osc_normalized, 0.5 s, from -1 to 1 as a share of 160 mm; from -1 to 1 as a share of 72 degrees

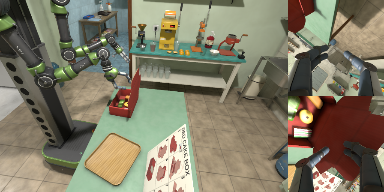R 567 3 995, 73 19 -66, 46 58 67, 36, tips 0 -26 145, 12 27 146, -12 27 146. L 456 419 961, 73 -22 -64, -23 81 -54, 39, tips 0 29 145, 12 -27 147, -12 -27 146. Base. Camera 822 -775 1534, -13 78 -61, 98 20 4

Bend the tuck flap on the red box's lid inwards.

[0.260, -0.108, 0.305, 0.224, -0.020, -0.318, 0.36, 0.000, 0.000, 0.000, 0.000, 0.000, 0.000, 0.000, 0.000, 0.000, 0.000, 0.000, 0.000, 0.000, 0.000, 0.000, 0.36, 0.000, 0.000, 0.000, 0.000, 0.000, 0.000, 0.000, 0.000, 0.000, 0.000, 0.000, 0.000]
